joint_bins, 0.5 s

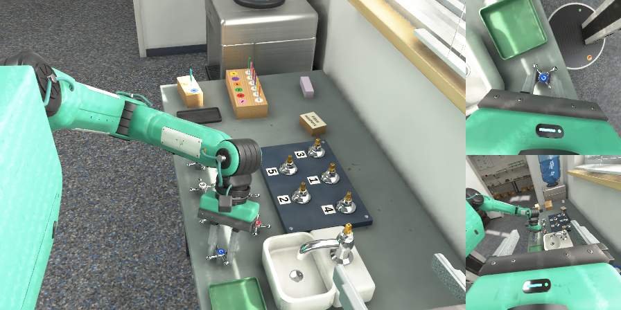R joints 51 36 -28 99 123 -74 134, 576 -111 359, -12 98 -17, 99 11 -4, 110. L joints 20 48 -35 123 -104 93 -63, 400 197 22, -18 -40 -90, -91 42 0, 30. Torso joints 626. Camera 369 -425 799, 6 77 -64, 100 -7 1

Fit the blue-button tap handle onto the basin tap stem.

128 128 128 128 128 128 128 255 136 126 134 132 136 138 135 46 127
